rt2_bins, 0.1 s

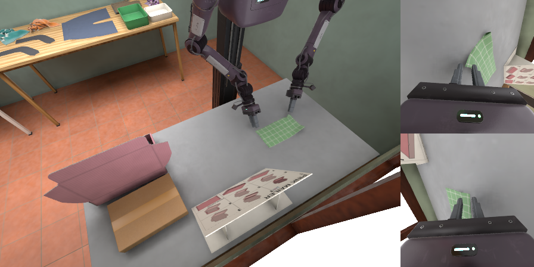R 336 -76 33, 68 2 -73, -73 -1 -68, 21. L 341 176 33, 51 -45 -73, 55 -48 68, 21. Base. Camera 774 -606 885, -52 22 -83, 45 89 -4

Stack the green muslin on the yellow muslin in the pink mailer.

0 128 128 130 128 129 126 205 127 128 130 127 129 130 206 128 128 128
